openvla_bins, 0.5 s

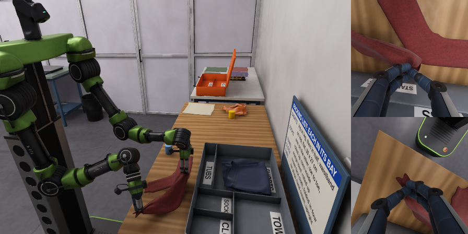R -159 392 981, 4 90 43, -34 -39 85, 0, tips 0 -5 145, 12 2 147, -12 4 147. L 54 280 1196, 3 93 36, 22 -36 91, 0, tips 0 5 146, 12 -6 147, -12 -3 147. Base. Camera 849, -5 -90 -42

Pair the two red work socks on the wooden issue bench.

138 105 174 129 127 127 0 128 128 128 128 128 128 128 128 128 136 105 176 128 128 128 0 128 128 128 128 128 128 128 128 128 128 128 128
